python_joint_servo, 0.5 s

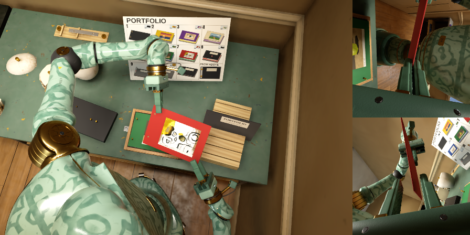R joints 25 28 -66 85 -20 57 87, 352 33 983, 11 93 34, 48 25 -84, 30. L joints 50 61 -58 92 -86 112 -61, 349 248 1040, -46 -74 -49, -48 -25 84, 1. Torso joints 414. Base. Camera 212 -58 2019, 17 24 -96, 82 -58 0
right.servo_j([0.440, 0.492, -1.159, 1.482, -0.354, 0.988, 1.510])
right.gripper.move(0.030)
left.servo_j([0.868, 1.071, -1.007, 1.611, -1.502, 1.951, -1.072])
left.gripper.move(0.001)
torso.move(0.414)
base.move(0.000, 0.000, 0.000)

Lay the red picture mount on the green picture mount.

right.servo_j([0.441, 0.494, -1.159, 1.482, -0.355, 0.987, 1.510])
right.gripper.move(0.000)
left.servo_j([0.868, 1.071, -1.007, 1.611, -1.501, 1.952, -1.073])
left.gripper.move(0.000)
